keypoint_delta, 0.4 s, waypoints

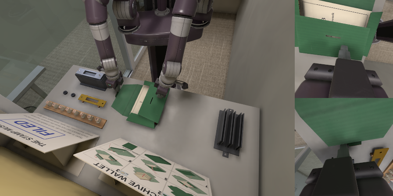R -254 709 538, -10 99 5, -35 1 -94, 0. L -6 672 450, -24 97 8, 36 1 93, 0. Base. Camera 722, -9 83 55, 99 11 0

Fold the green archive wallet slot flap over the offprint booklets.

R500501500501500499501500499 L492501503500500500500500500
